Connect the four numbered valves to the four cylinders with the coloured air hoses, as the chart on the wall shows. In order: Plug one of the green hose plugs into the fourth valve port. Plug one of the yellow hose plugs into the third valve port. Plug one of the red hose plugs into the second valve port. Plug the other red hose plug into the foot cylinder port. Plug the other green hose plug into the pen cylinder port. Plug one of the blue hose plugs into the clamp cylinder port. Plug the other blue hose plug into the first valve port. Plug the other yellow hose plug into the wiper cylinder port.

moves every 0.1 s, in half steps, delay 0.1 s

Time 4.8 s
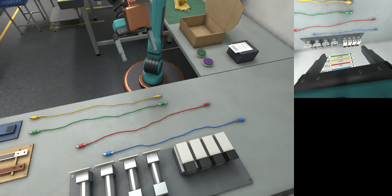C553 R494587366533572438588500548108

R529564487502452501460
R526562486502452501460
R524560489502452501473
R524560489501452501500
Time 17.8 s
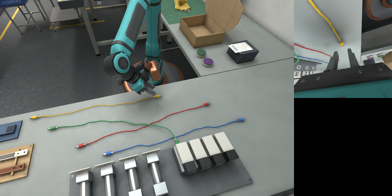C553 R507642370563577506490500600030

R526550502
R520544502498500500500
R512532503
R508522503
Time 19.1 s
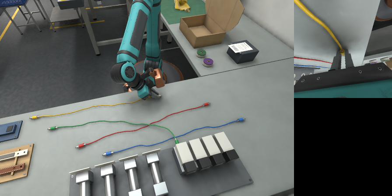C553 R512653371564577506490500600012

hold
R500484500
R502468496500504500500
R510454483500516500500
R521448468500528500500
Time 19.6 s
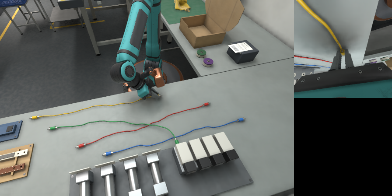C553 R512651370564577506491500600012

R527452452500540500500
R531462445498546500500
R532472441498548500500
R532478440498550500500
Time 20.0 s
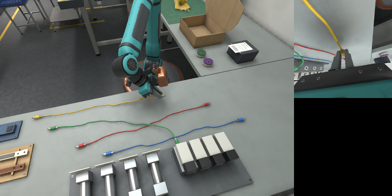C553 R515644363563577494510500599012

R532482440498550500500
R531484441498550499500
R532486441497550499500
R530488441497550499500
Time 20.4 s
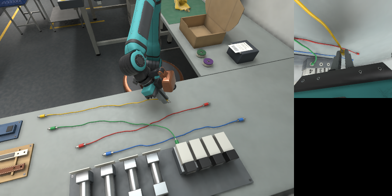C553 R521641353559578477537500593012

R528490439498550501500
R528492440498550501500
R529494439497550499500
R529496439497550500500
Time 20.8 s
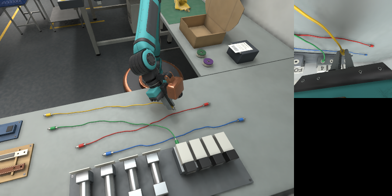C553 R526640343550578461562500578012

R528496439499550499500
R528498438499550499500
R528502438498550499500
R528506436497550500500
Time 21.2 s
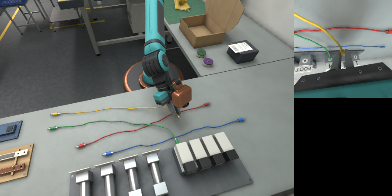C553 R530639333537577449582499558012

R528512435499548502500
R527516438497544501500
R523520447498534499500
R516520459498522499500
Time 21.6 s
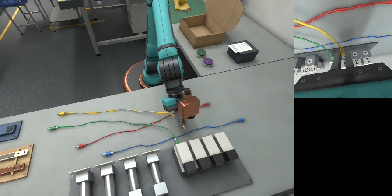C553 R535641322521577440594500533012

R509512476500512500500
hold
hold
hold
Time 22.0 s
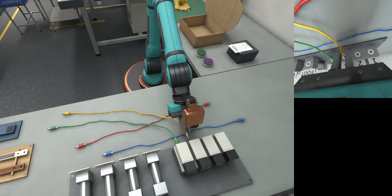C553 R537644316515577438597500523012

hold
R501498496
R502498490
R503498486498500500500
R502498484
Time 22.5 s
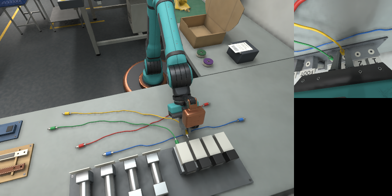C553 R537644315515577438597500523012

R502498484
R504498482
R504498482
R505496481
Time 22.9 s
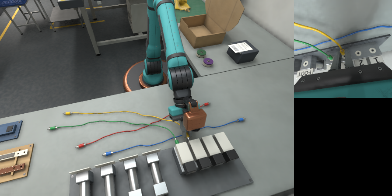C553 R538645312515577438597500523012

R505496481
R505496481
R505498481
R505498479
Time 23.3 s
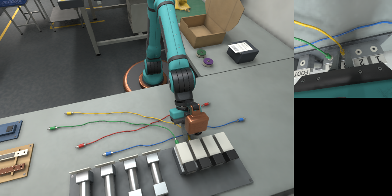C553 R539644309515577438597500523012

R505498481
R504498484
R500498498
R499498506
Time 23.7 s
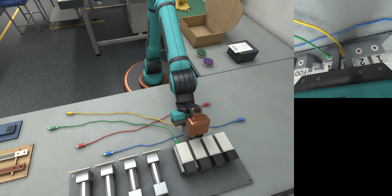C553 R539644308515578439597500523012

R498498508
hold
hold
R499498506502500500518
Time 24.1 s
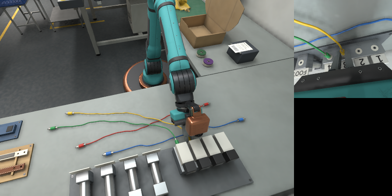C553 R539644308515577437597500523012

R499498504
hold
R500494502
R498484508
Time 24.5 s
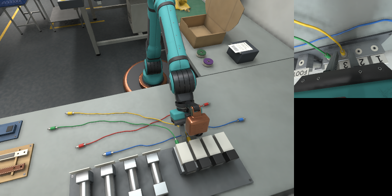C553 R539644308515577438597500523030

R496470516500498500500
R501456529498488500500
R509450539498476500500
R517454546500464500500
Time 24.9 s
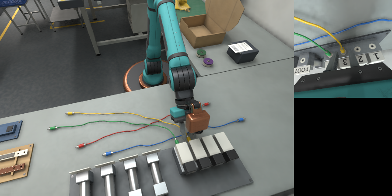C553 R539641310516577438597500525030

R521466548500456500500
R524476547500452500500
R526482546501452498500
R526486545501452498500
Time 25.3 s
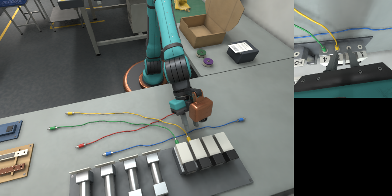C553 R542635318529577443589501546030

R527490544501452498500
R525492545501450498500
R526492544500450497500
R527494545500450497500
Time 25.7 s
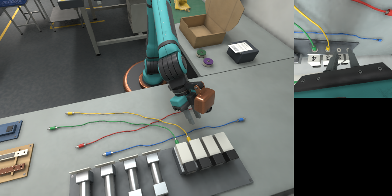C553 R546633325544577454573500569030

R526496544500452500500
R525496544500452500500
R524498546502452499500
R525500546502452499500
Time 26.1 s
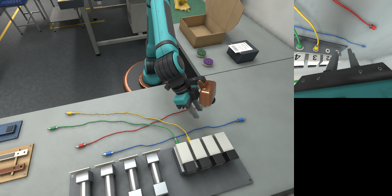C553 R551633332555577467551500586030

R525502546502452499500
R525502546502450499500
R524504547502450499500
R525504547502450500500
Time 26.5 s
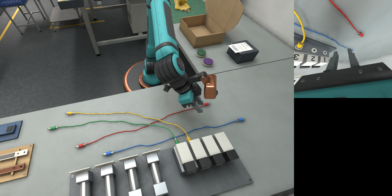C553 R555633339562576484525500597030

R525506546502452500500
R525510546502452500500
R524514547502452500500
R525518547500452498500
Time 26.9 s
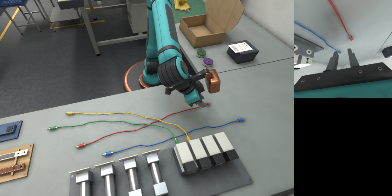C553 R559634347564576502497500600030

R526522545500456498500
R523524534500466500500
R519526525502476500500
R512518516
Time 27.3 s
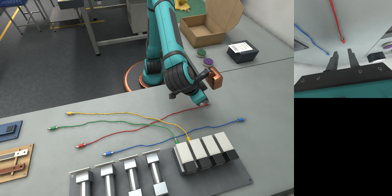C553 R564638354562576518472500596030

hold
hold
hold
hold
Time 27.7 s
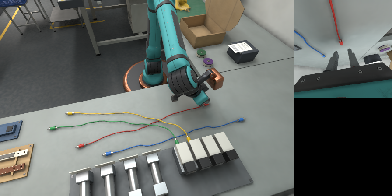C553 R565640356561576522467499594030

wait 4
R504506501
R510516501
R518534502498502499500
R524548504
R523550506
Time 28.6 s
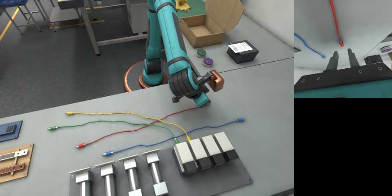C553 R567644355561576522467500594030

R517544506
R511532504
R505522504
R503512503
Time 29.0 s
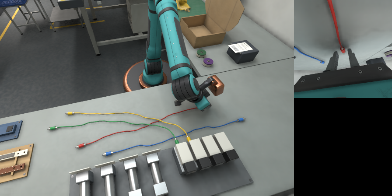C553 R570651356561576521468500595030

hold
hold
hold
R499498502500500500470
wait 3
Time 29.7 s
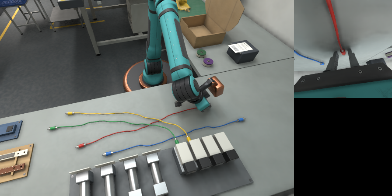C553 R571653356561576521468500595030

hold
hold
hold
hold
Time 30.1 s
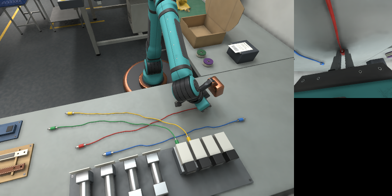C553 R571653356561576521468500595013

hold
hold
hold
hold
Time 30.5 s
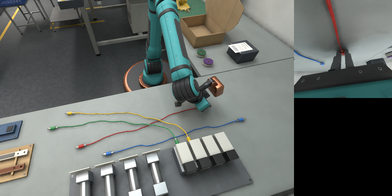C553 R571653356561576521468500595013

R497484501
R498470499500504500500
R492458491498516499500
R489454484498528499500
R484460476498538499500
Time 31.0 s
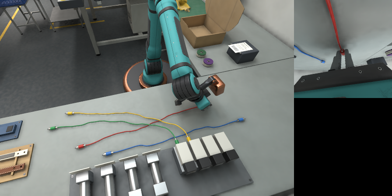C553 R570649356562576520470500595013

R483466471500544500500
R482476470500546500500
R480480469500548500500
R480482469498548500500
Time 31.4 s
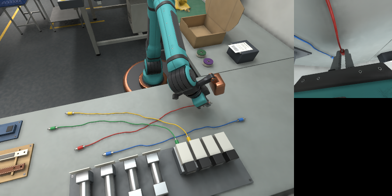C553 R568644351565576505493500600013

R480484468498548500500
R480486467498548500500
R477488467498548498500
R477490468498548498500
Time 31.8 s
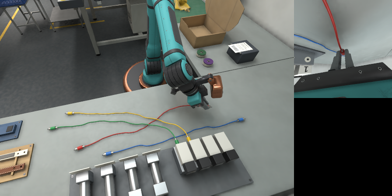C553 R565642345564576487520500598013

R476492467500548500500
R478492468500548500500
R477492467498548501500
R476492467498548501500
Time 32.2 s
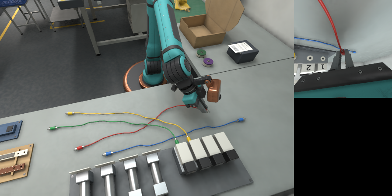C553 R561640339558576470547499589013

R476494468498548501500
R477496467498548501500
R478498467498548501500
R477500467499548501500
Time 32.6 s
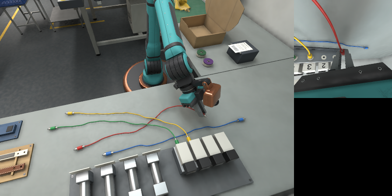C553 R557640334547576455569500572013

R476500467500548500500
R473502466500548500500
R474504463498548499500
R477508464497546501500
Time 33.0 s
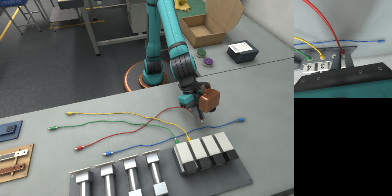C553 R553640328533576444586500551013

R480512463497542501500
R486514466499532502500
R491514471500522500500
R497510482
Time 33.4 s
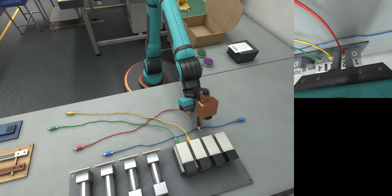C553 R550643321518576437596500528013

R498504493
hold
hold
hold
hold
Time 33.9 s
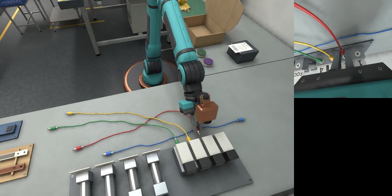C553 R549644319515576437597500523013

R499498496500502500500
R500500490
R504500484
R504498482
R504496482
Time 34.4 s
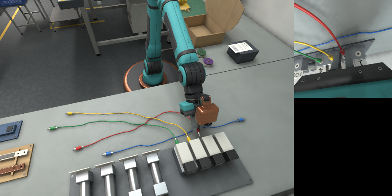C553 R550645317515576437597500523013

R504496482
R504498482
R505498481
R503496480
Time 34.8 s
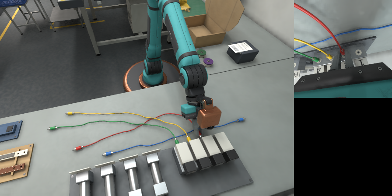C553 R550644314515576437597500523013

R503496480
R503496478
R503496478
hold
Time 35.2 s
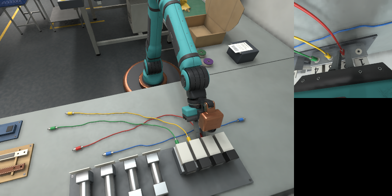C553 R551644312515577438597500523012

hold
R499498498
R497498505
R496498507
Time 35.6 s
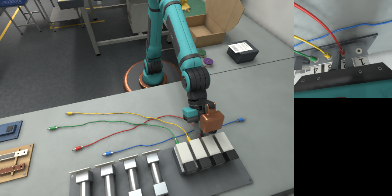C553 R551644311515577438597500523012

hold
hold
hold
R497496503500500500517
hold
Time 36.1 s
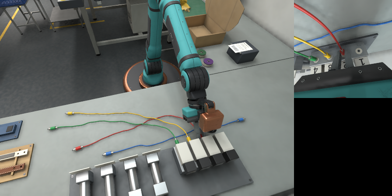C553 R551644311515576436597500523012

hold
R500496502
R498486508
R490470514500502500500
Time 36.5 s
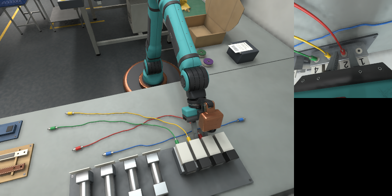C553 R551644311515576436597500523029

R466450521500510500500
R436438520500522500500
R404442516500532502500
R383456507500542502500
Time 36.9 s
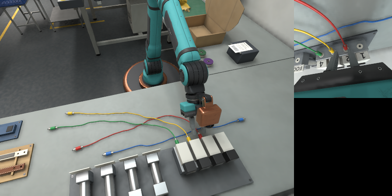C553 R546638313512576436598500518029

R370468503498546502500
R366478498498548500500
R364484497498548500500
R364488496498550502500
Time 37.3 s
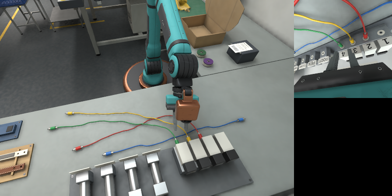C553 R527632314496575434600500494029

R364492495498550502500
R365494497498550502500
R364496496499550502500
R365498497499550503500
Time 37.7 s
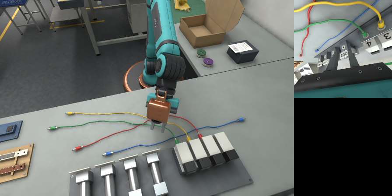C553 R504631313478575438594499467029

R365500495499550503500
R365502496499550503500
R363504495499550503500
R364504496500548503500
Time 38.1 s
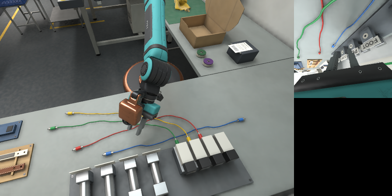C553 R482631312462575446581500442029

R366508495500548503500
R366510496500548503500
R364514495500550503500
R364516494499550502500
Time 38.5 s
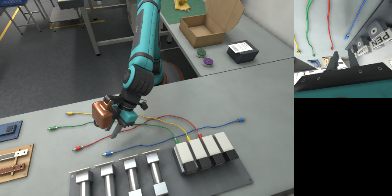C553 R460632311448574458562500422029

R368522494499548502500
R377526495499542502500
R404528495501532503500
R436528497501520503500
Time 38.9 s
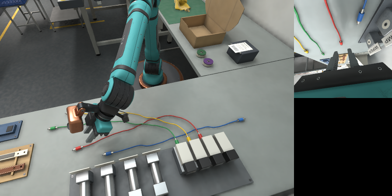C553 R438636310438574473539499408029

R467518498501512503500
hold
R497500501
hold
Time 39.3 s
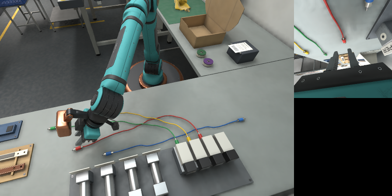C553 R429640309436574480530500405029

hold
hold
hold
R504498501
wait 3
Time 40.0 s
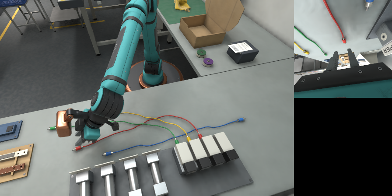C553 R429640309435574480530500405029

R498506499
R494516494498498499500
R489536488498496499500
R485550483498492499500
R484554484
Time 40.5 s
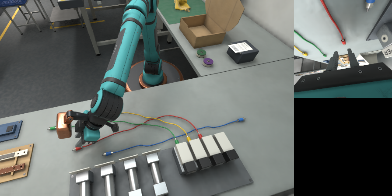C553 R428642308436574479531500405029

R487546489
R491532495
R494522500
R497512501
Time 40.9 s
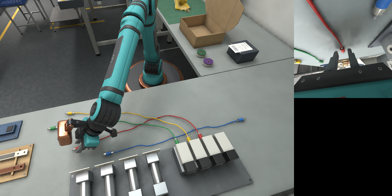C553 R426651306436574477533500406029

hold
hold
R502498501500500500470
hold
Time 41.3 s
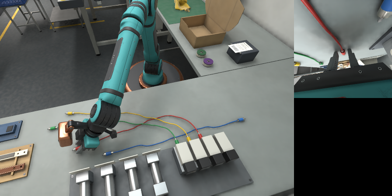C553 R425653306436574477533499406029

hold
hold
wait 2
R501482503
R508466503500496500500
